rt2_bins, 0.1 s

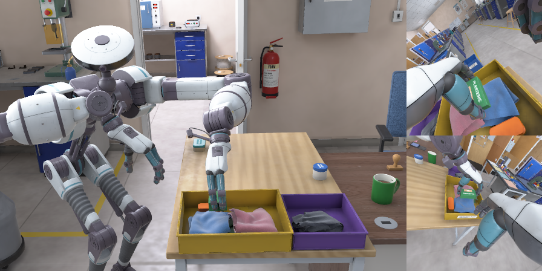R 616 -206 185, -1 10 -99, 99 17 0, 100, tips 21 -2 153, 30 118 155, 6 119 155. L 826 -94 116, 13 -8 -99, -63 76 -14, 89, tips 21 0 154, 30 -110 155, 6 -111 154. Base. Camera 1523 -931 757, -62 69 -37, 75 66 -3

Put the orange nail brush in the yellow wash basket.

0 128 128 128 128 128 128 39 128 128 128 128 128 128 128 128 128 128 128 125 129 128 128 95 128 128 128 128 128 128 128 128 128 128 128 128
